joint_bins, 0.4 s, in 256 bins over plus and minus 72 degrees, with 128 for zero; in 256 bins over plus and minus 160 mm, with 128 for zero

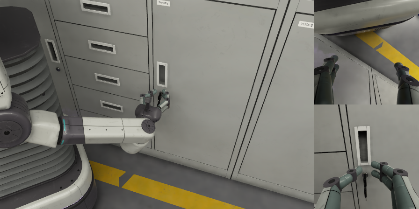R joints 7 7 1 74 118 -52 -32, 551 -135 505, 71 70 0, 70 -71 0, 19, tips 0 -18 144, 12 18 145, -12 18 145. L joints -34 10 -11 75 -4 -25 6, 7 330 259, 0 0 -100, -98 21 -1, 126, tips 0 75 146, 12 -74 147, -12 -74 147. Torso joints 137. Camera 206 -847 1223, 30 65 -70, 90 -43 0

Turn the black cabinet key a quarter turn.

143 122 132 98 128 119 113 55 128 120 131 128 135 130 128 135 130 128 128 128 128 128 128 128 255 128 128 128 128 128 128 128 128 128 128
